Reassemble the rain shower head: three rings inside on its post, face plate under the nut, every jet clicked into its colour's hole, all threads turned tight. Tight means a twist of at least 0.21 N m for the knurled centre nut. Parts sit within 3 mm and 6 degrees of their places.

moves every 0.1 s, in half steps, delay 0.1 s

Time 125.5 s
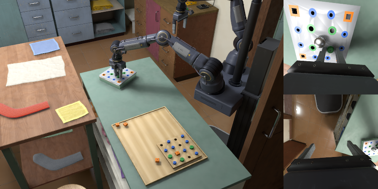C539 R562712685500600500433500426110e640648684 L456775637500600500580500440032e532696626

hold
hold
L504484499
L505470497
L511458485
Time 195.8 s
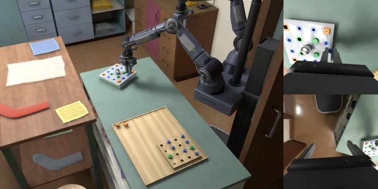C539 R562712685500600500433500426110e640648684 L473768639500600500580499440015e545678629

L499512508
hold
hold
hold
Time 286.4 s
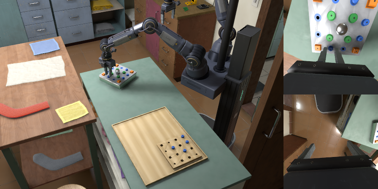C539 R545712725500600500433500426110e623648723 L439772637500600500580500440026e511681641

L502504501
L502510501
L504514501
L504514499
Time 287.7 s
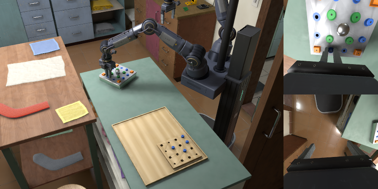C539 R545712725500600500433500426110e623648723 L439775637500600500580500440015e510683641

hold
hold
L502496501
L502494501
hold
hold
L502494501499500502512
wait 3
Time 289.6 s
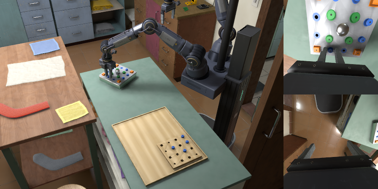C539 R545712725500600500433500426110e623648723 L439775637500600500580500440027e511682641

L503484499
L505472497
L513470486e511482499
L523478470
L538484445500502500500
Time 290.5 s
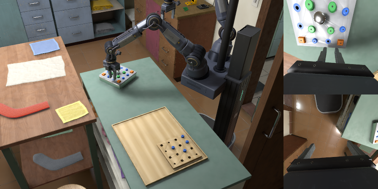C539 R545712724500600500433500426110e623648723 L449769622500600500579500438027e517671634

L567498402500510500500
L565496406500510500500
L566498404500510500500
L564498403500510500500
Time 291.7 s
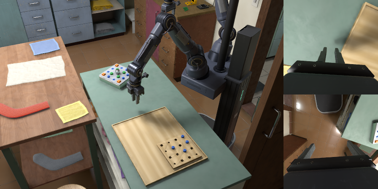C539 R545712724500600500433500426110e623648723 L491769558499600500561501421027e532659600

L564498405498510499500
L564498405500512500500
L567498402500512500500
L564498405500510500500
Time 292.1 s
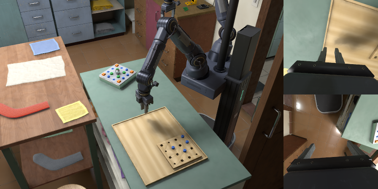C539 R545712725500600500433500426110e623648723 L502769541500600500556500417027e533661594

L564498405500510500500e496530454
L566498404500510500500
L566500404498508499500
L566500404497508501500
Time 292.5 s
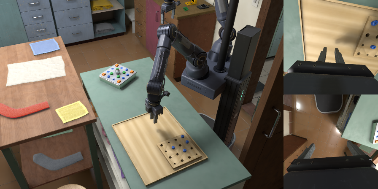C539 R545712725500600500433500426110e623648723 L515769521500600501549501413027e533667584

L564498405499508502500
L567498402
L563502407500502500500
L561510413
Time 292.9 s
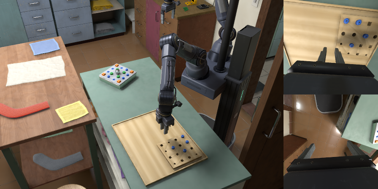C539 R545712724500600500433500426110e623648723 L528769501500600501545501411027e536676570

L550520426
L533524452
L516522478
L506512494
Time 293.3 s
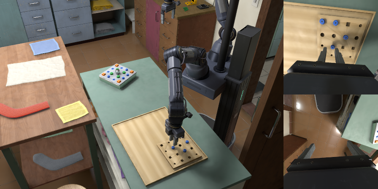C539 R545712724500600500433500426110e623648723 L539773485500600501545501410027e541687558

L503504499
hold
hold
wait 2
L499498502
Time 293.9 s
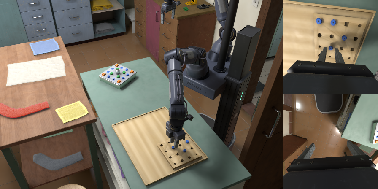C539 R545712724500600500433500426110e623648723 L539775485500600500545500411027e541688558

hold
hold
hold
L502504501
L502512501
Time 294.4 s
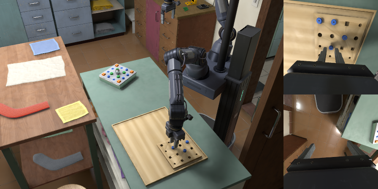C539 R545712724500600500433500426110e623648723 L539775485500600500545500411027e541688558

L502520501
L502524501
L502522501
L502516501
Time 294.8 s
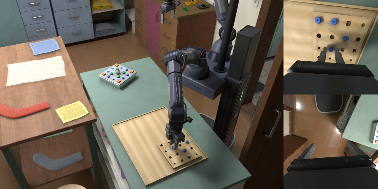C539 R545712724500600500433500426110e623648723 L539780485500600500545500411027e540690557

hold
hold
L502498501
L502498501500500500473
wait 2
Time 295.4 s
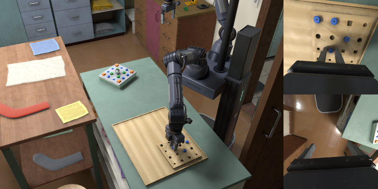C539 R545712724500600500433500426110e623648723 L539781485500600500545500411027e540691556

hold
hold
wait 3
L502494501
L502490501
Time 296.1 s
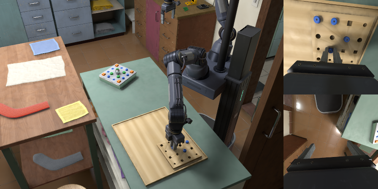C539 R545712724500600500433500426110e623648723 L539781485500600500545500411015e540691556

L502484501
L502480501
hold
L502494501
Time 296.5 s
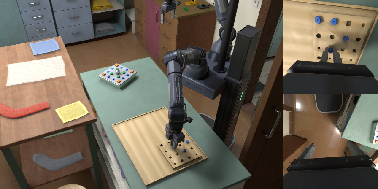C539 R545712724500600500433500426110e623648723 L539778485500600500545500411015e540690557

hold
hold
L501486503
L500472506
L489454521
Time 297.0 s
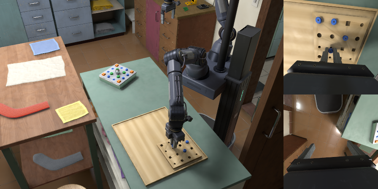C539 R545712724500600500433500426110e623648723 L538776485500600500545500411015e541689557

L477446543500498500500
L460456569500494500500
L449472588500492500500
L443488595500492500500
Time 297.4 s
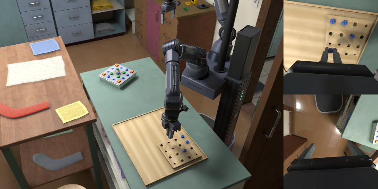C539 R545712724500600500433500426110e623648723 L531767498500600500548500412015e537676569

L442494597500492500500e477454568
L442498597500490500500
L444498597502490501500
L441498598502490501500
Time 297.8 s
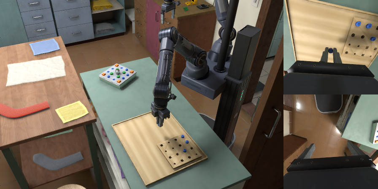C539 R545712724500600500433500426110e623648723 L520766515500600499553500415015e534668580

L442498597500488500500
L443498595500488500500
L444498597500488500500
L445498595502488501500
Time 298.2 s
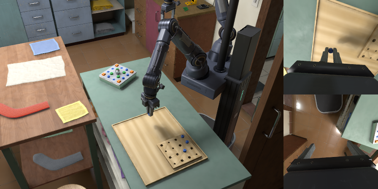C539 R545712725500600500433500426110e623648723 L507766536500600499560500420015e534661591

L444498597502488501500
L443498595500488500500
L442498597500488500500
L444498597502488501500
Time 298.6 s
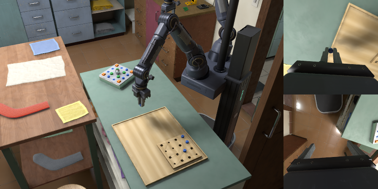C539 R545712725500600500433500426110e623648723 L493766558500600499567500426015e534657602

L445498595502488501500
L442498597500488500500
L443498595500490500500
L442498597502490501500
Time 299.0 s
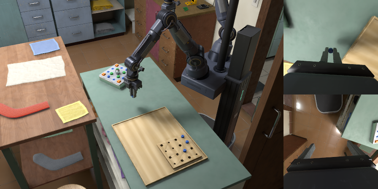C539 R545712725500600500433500426110e623648723 L481766578500600500573500432015e531657611

L444498597502490501500e475512551
L443498599500490500500
L442498597500492500500
L443498595500492500500
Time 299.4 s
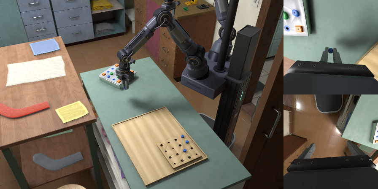C539 R545712725500600500433500426110e623648723 L470766596500600500577500436015e527659619

L445498595502492501500
L444500597
L443502595499498502500
L449508588
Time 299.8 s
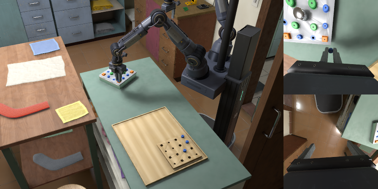C539 R545712725500600500433500426110e623648723 L456767619500600500580500440015e521666631

L457514576
L473520550
L489520521
L498512506
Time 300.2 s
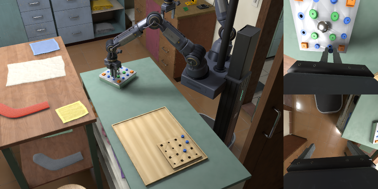C539 R545712725500600500433500426110e623648723 L449771630500600500580500440015e516672637

hold
L502498501
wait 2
L504504499
L504512501
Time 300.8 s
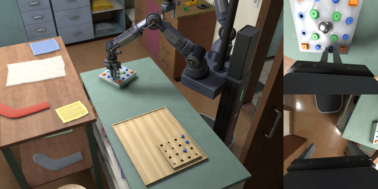C539 R545712725500600500433500426110e623648723 L449771630500600500580500440015e516673637

L504516501
L502518501
L503520499
L503526499
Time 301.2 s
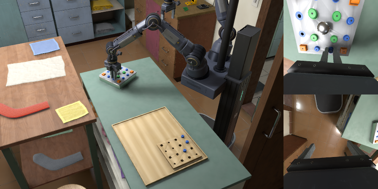C539 R545712725500600500433500426110e623647723 L449774630500600500580500440015e515674638

L503530499
L503530499
hold
hold
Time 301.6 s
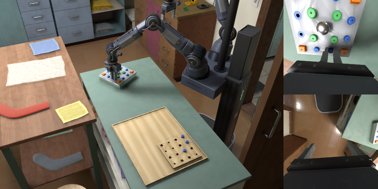C539 R545712725500600500433500426110e623648723 L449775630499600500580501440015e514675638

hold
L503518499
L503510499
L503502499
L503496499
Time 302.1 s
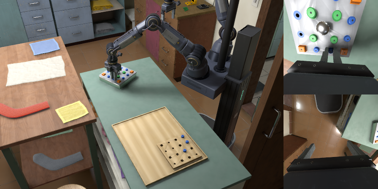C539 R545713725500600500433500426110e623648723 L449776630499600500580500440015e515675638

L503494499
hold
hold
hold
L503494499500500500512
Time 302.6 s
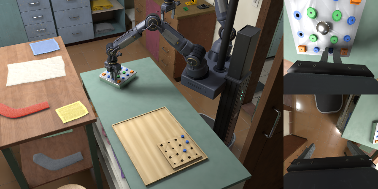C539 R545712725500600500433500426110e623648723 L449775630500600500580500440015e515674638

hold
hold
hold
hold
hold
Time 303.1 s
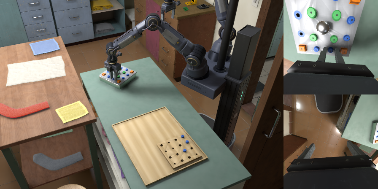C539 R545712725500600500433500426110e623648723 L449775630500600500580500440027e515674637

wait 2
L502498501
L502496501
L502484501
L505472497
L515470488
L526478473
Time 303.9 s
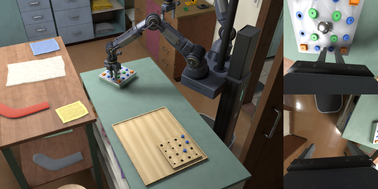C539 R545712725500600500433500426110e623648723 L449772630500600500580500440027e517672637

L544484451500502500500
L558490433500504500500
L569494420500506500500
L573496415500508500500
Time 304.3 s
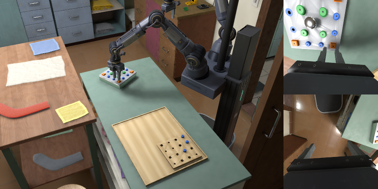C539 R545712724500600500433500426110e623648723 L458769619500600500579500438027e522664629

L576498414500510500500
L575498416500510500500
L575498416500510500500
L573498415500512500500
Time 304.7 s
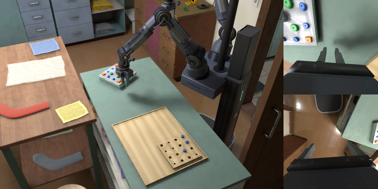C539 R545712724500600500433500426110e623648723 L473769601499600500574501433027e530657619

L572498417500512500500
L574498413498512499500
L576498414498512499500
L573498415500512500500
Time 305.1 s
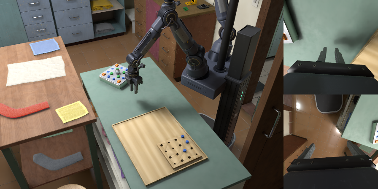C539 R545712724500600500433500426110e623648723 L488769583499600500568500427027e536653609

L572498417500512500500
L573498415500512500500
L572498417500512500500
L572498417498512499500
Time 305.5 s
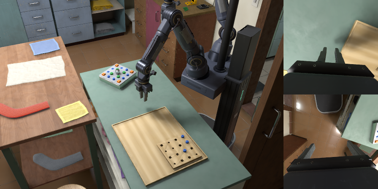C539 R545712724500600500433500426110e623648723 L503769565499600500562501421027e541652602

L573498415498512499500
L572500417500512500500
L573500415500512500500
L573498415500512500500
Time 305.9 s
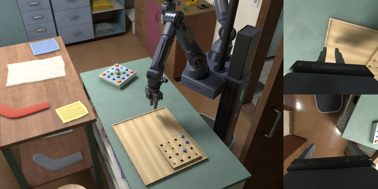C539 R545712725500600500433500426110e623648723 L518769548499600500555501416027e542654595

L573498415498512499500
L572498417498510499500
L573498415500508500500
L573500415500508500500
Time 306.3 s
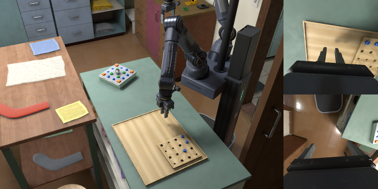C539 R545712725500600500433500426110e623648723 L533769530500600500548500412027e541659586

L572502417500506500500
L572502419
L565510425e500546445
L555518438
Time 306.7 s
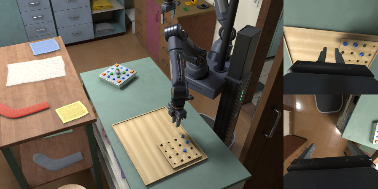C539 R545712724500600500433500426110e623648723 L547770512500600501545501411027e541667574

L535522459
L520520479
L506514496
hold
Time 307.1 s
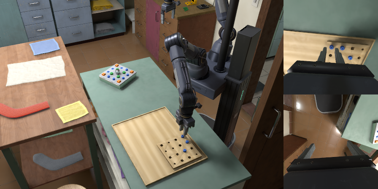C539 R545712724500600500433500426110e623648723 L554774505500600501545501411027e541673568

hold
L502498501
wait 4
L502506501
L502512501
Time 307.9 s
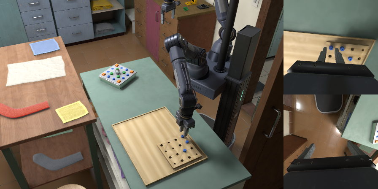C539 R545712724500600500433500426110e623648723 L554775505500600500545500411027e541673568

L503520499
L503526499
L502522501
L502516501
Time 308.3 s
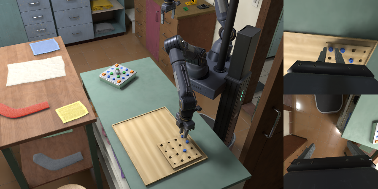C539 R545712724500600500433500426110e623648723 L554779504500600500545500411027e540676566

hold
hold
hold
L502498501500500500473
hold
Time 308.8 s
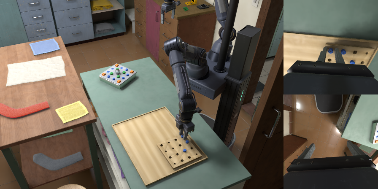C539 R545712724500600500433500426110e623648723 L554781504500600500545500411027e540676566

hold
hold
hold
hold
hold
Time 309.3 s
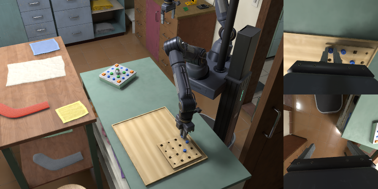C539 R545712724500600500433500426110e623648723 L554781504500600500545500411015e540676566

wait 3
L502494501
L502490501
L502484501
L502482501
L502486501
